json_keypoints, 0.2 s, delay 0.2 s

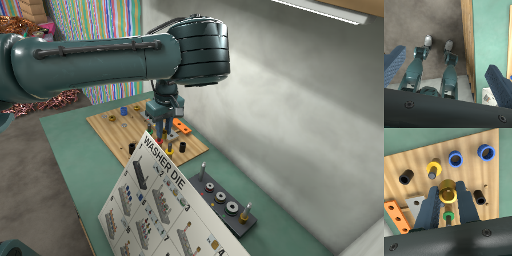R 259 -543 156, 1 0 -100, -43 90 0, 23. L 457 -15 438, 0 0 -100, 0 -100 0, 110. Base. Camera -308 -421 637, 74 -28 -62, -26 -96 12
{"right": {"points": [257.7, -543.0, 275.8, 268.2, -562.1, 155.9, 249.7, -523.6, 155.7]}, "left": {"points": [457.1, -14.9, 558.0, 457.1, -80.0, 438.1, 456.9, 50.0, 437.9]}, "base": [0.0, 0.0, 0.000]}

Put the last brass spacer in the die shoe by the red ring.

{"right": {"points": [188.3, -616.2, 275.8, 196.2, -632.0, 156.0, 181.6, -601.7, 155.7]}, "left": {"points": [457.1, -14.9, 558.1, 457.1, -80.0, 438.2, 456.9, 50.0, 438.1]}, "base": [0.1, -0.1, 0.000]}
